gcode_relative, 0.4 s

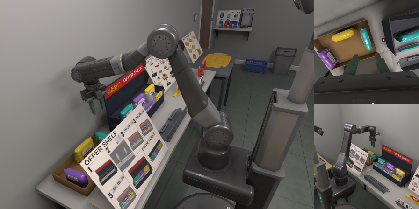R 622 93 257, 0 0 -100, -25 -97 1, 42. Base. Camera 4 684 784, 37 -75 -54, -91 -42 -4

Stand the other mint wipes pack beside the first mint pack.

G91 G1 X4.8 Y1.9 Z-85.4 A-0.3 B0.0 C9.8 S42.1
